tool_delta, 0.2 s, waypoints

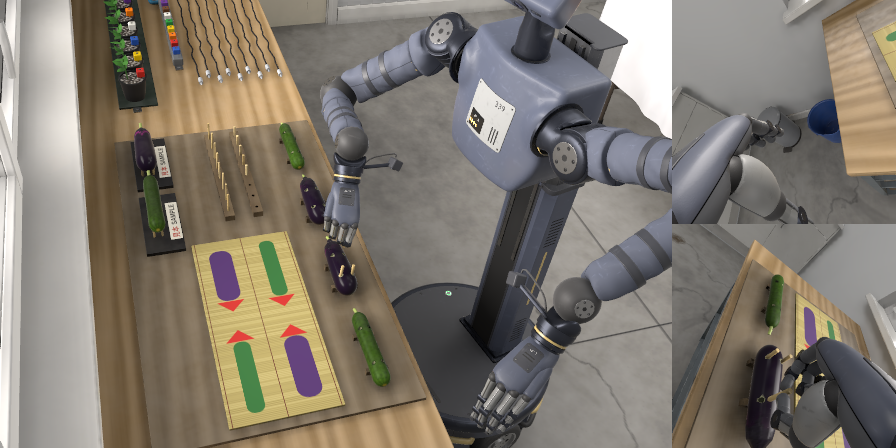R 93 1185 1191, -9 100 -2, -2 -2 -100, 0, tips 17 35 106, 19 53 108, 7 44 70, -10 41 62, -22 40 56. L 347 1070 713, 0 100 0, 76 0 65, 96, tips 15 12 123, 21 -106 124, 4 -106 125, -13 -107 122, -28 -104 102. Base. Camera 2042, 4 69 72, 100 -6 0

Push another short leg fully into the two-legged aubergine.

R500499500500500499500t500502499i500498499m500500501r500500500l500500500 L500500500 B500500500
